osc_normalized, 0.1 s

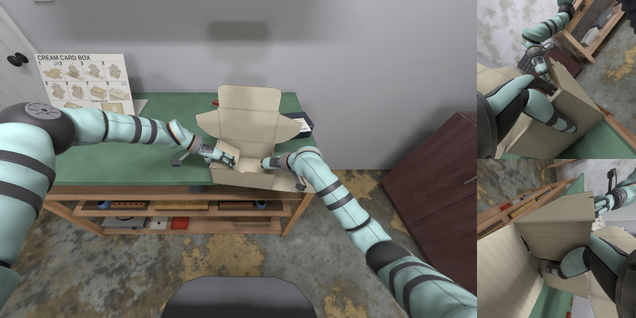R 550 -110 852, 57 -8 -82, 14 99 0, 0, tips 12 30 105, 18 42 104, 4 40 104. L 523 70 878, 5 -26 -96, 10 96 -25, 71, tips 12 2 105, 17 -83 106, 3 -81 105. Base. Head 1 44. Camera 126 2 1390, 65 1 -76, 1 -100 0

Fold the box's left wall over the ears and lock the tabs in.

[0.000, 0.000, 0.000, 0.000, 0.000, 0.000, 1.00, 0.000, 0.000, 0.000, 0.000, 0.000, 0.000, 0.000, 0.000, 0.000, -0.002, 0.005, -0.010, 0.027, -0.006, 0.006, -0.63, 0.000, 0.000, 0.000, 0.000, 0.000, 0.000, 0.006, 0.007, -0.007, 0.000, 0.000, 0.000, 0.000, 0.000]
